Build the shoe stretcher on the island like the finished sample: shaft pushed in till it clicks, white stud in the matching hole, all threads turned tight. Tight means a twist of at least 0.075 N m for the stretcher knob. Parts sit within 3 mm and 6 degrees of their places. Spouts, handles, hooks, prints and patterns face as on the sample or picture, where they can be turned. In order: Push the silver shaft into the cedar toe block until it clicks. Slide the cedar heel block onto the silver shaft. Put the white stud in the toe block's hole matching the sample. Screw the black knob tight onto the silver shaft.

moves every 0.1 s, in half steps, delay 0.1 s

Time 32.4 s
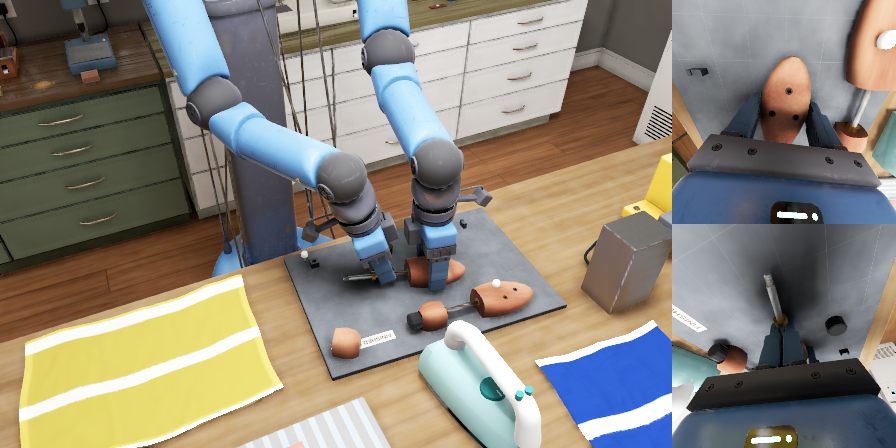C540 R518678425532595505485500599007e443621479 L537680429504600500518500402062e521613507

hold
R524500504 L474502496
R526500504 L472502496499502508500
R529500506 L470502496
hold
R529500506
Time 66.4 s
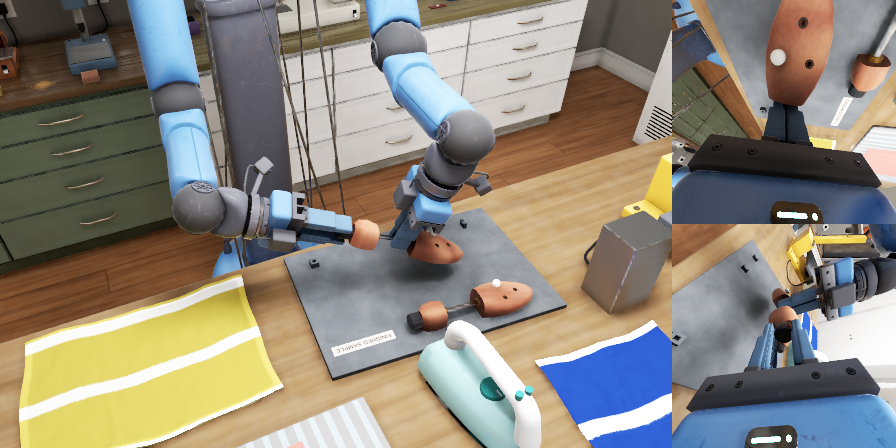C540 R501649423593534515537411474024e423627490 L521659427464593511510516402007e525606498

R500502500602538516500
R500502500602538516500
R500500502600538518500
R502500502600538518500
R502502502602538516500
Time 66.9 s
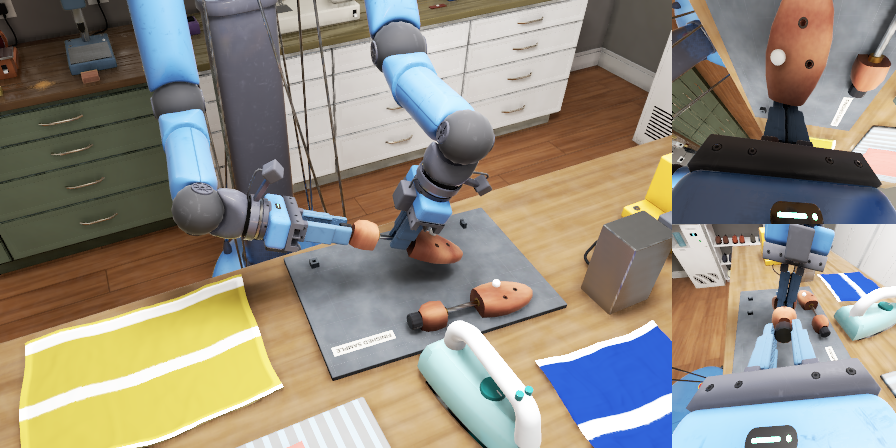C540 R501649423593533515522481404024e423627490 L521659427465593511510516402007e525606498

R502502500602538516500
R500500500602536518500
R500500500602536518500
R502502502593534515511
R502502502557522509500
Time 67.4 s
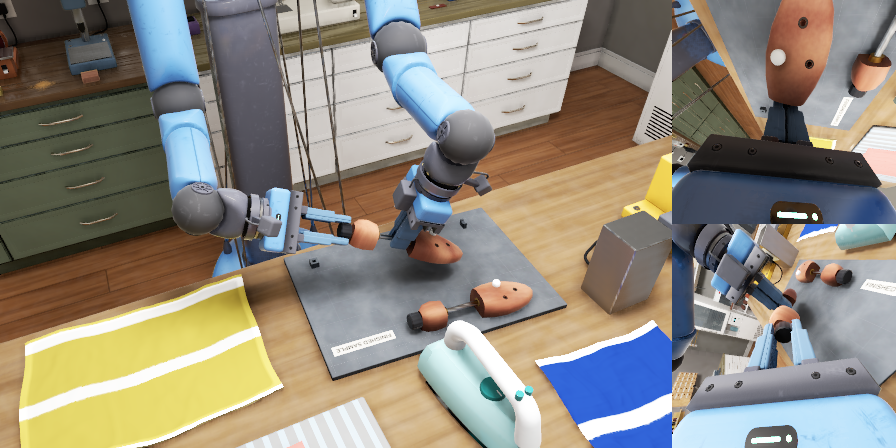C540 R501649422593533515486570430024e423627490 L521659427464593511510516402007e525606498

R500500502520508504500
hold
hold
hold
R500498500492498499500
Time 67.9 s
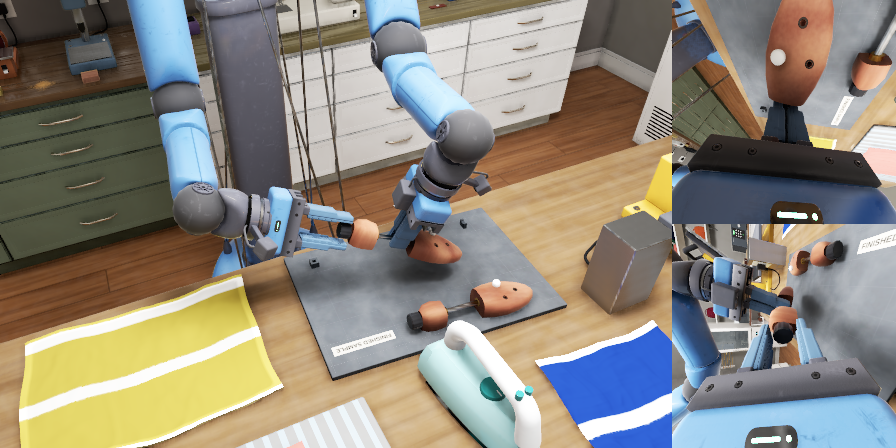C540 R501649423593533515474589461035e423627491 L521659427464593511510516402007e525606498

R500498500455484494500
R500500502419470488500
R500500502405464486500
R498500500400464484500
R498498500398464484500
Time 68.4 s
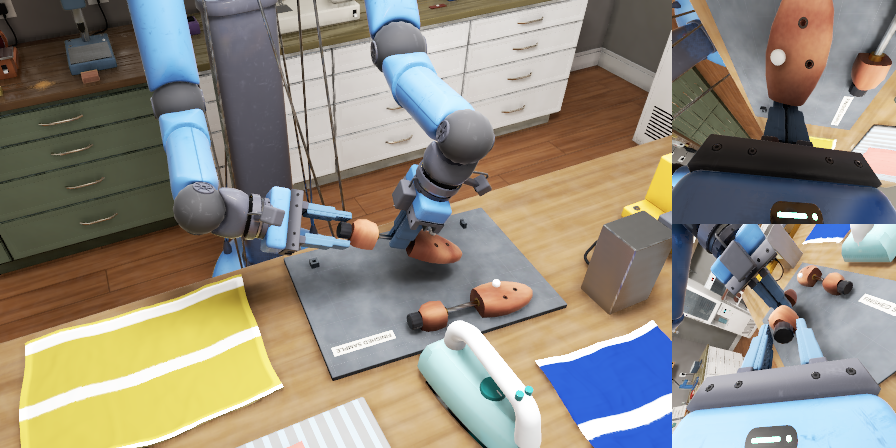C540 R501649423593534515496550414035e423627490 L521659427464593511510516402007e525606498

R500498500400462484500
R500500500400462484500
R500500500398464484500
R500500502398464484500
R500498502401464486500
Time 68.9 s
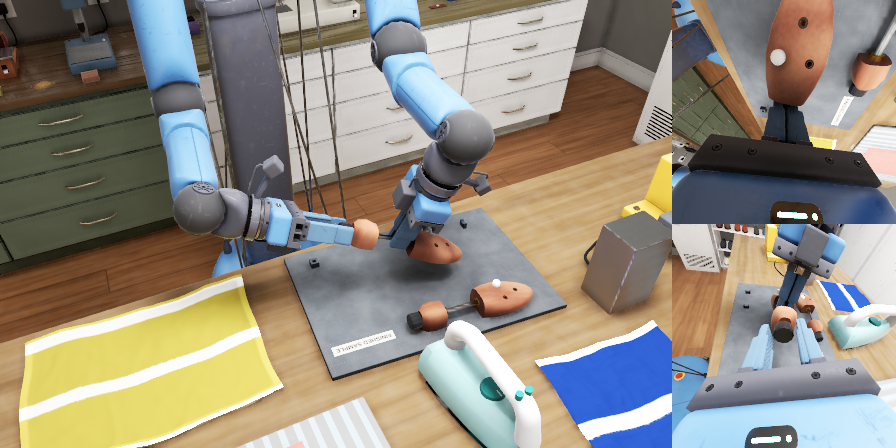C540 R501649422593534515527465410035e423627490 L521659427464593511510516402007e525606498

R498498500401464486500
R498500500398462484500
R500500502400462484500
R500500500400464484500
R500498500398464484500
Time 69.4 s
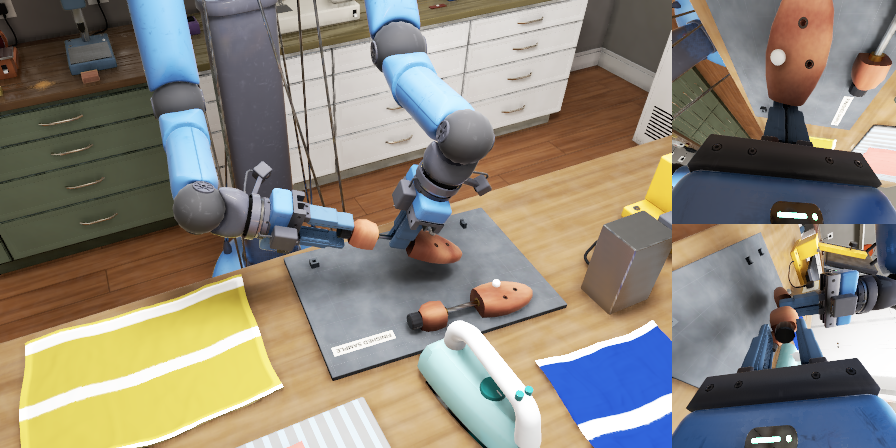C540 R501649423593534515536407490035e423627490 L521659427464593511510516402007e525606498

R500498502399462486500
R500500502401462486500
R500500500400464484500
R500498500400464484500
R498498500400464484500
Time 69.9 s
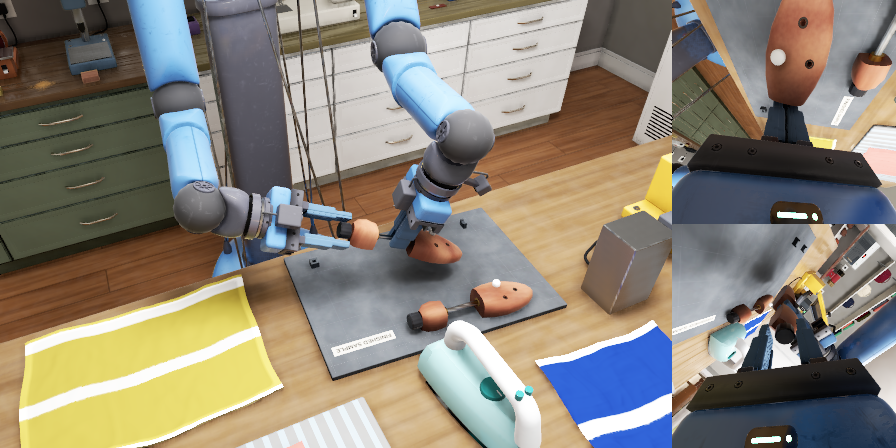C540 R501649423593534514506449586035e423627491 L521659427464593511510516402007e525606498

R498500500398464484500
R500500500399464486500
R500498502401462486500
R500498502400462484500
R500500500400464484500
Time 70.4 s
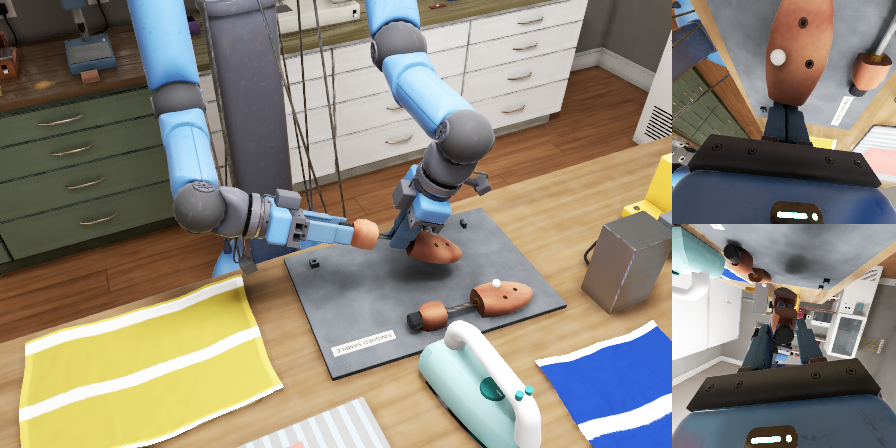C540 R501649423593534514474533591035e422627491 L521659427464593511510516402007e525606498

R500500500398464484500
R500498502398464484500
R500498502407466485500
R498500500443478491500
R498500500480492498500
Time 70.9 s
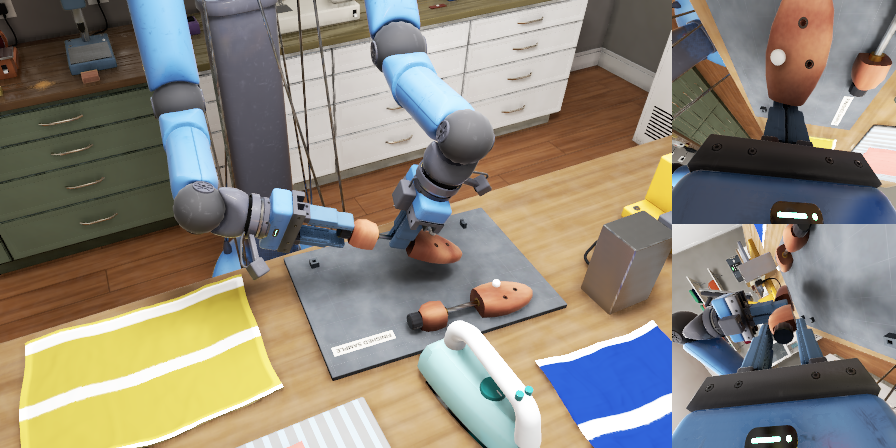C540 R501649423593534514465592514035e422627491 L521659427464593511510516402007e525606498

hold
R500498502500500500465
hold
hold
R500500500
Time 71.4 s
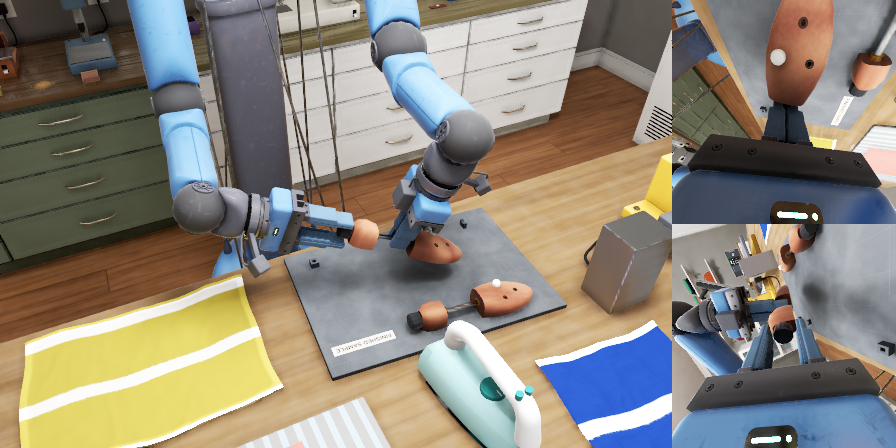C540 R501649423593534514465594504034e422627491 L521659427464593511510516402007e525606498

hold
hold
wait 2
R500500500543516507500
R500500500587532513500
R500500500600538516500
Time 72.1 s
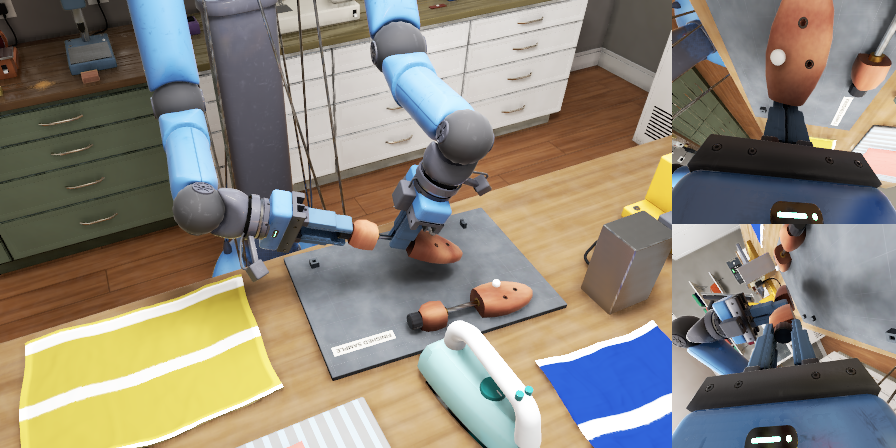C540 R501649423593533515464589529024e423627491 L521659427465593511510516402007e525606498

R500498500600538516500
R500500500600538516500
R500500500600538516500
R500500500600538516500
R500500500600538516500
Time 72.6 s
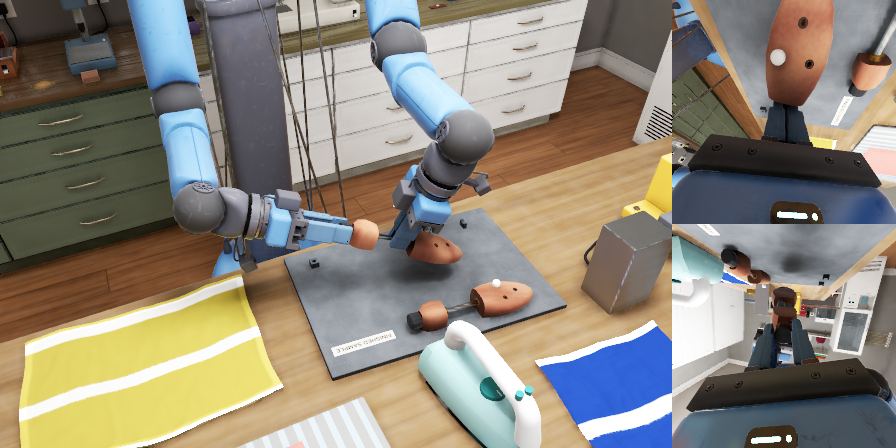C540 R501649423593534514476527593024e422627491 L521659426464593511510516402007e525606498

R500500500600538516500
R500500500600538516500
R500500500600538518500
R500500500600538518500
R500500500600538516500
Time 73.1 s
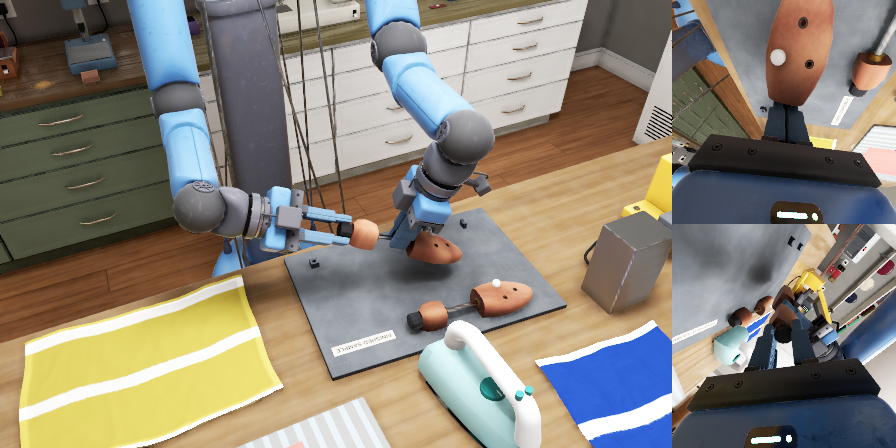C540 R501649423593534514516429569024e423627491 L521659427464593511510516402007e525606498

R500500500600538516500
R498500500600536518500
R498500500600536518500
R500502500600538516500
R500502500600538516500
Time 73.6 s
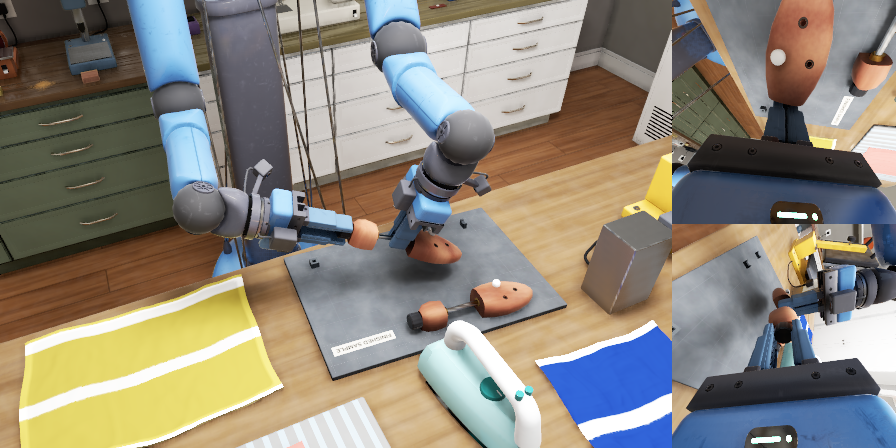C540 R501649423593534515537411473024e423627490 L521659427464593511510516402007e525606498

R498500500600536518500
R498498500600536518500
R500500500600536518500
R500500502600536516500 L502496500500502500500
R498500502600538516500
